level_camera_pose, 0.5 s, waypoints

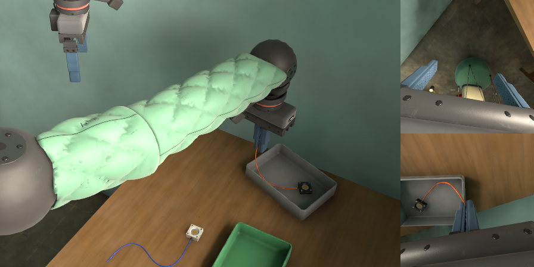R 129 673 668, 0 100 0, -78 0 62, 0. L -264 551 803, -8 99 -6, 7 -5 -100, 110. Camera 733, 0 69 72, 100 0 0
R532668417500600500422500562000 L434638451492599494507495400110

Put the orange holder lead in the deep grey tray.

R538670413500600500493500600000 L434638451492599494508495400110
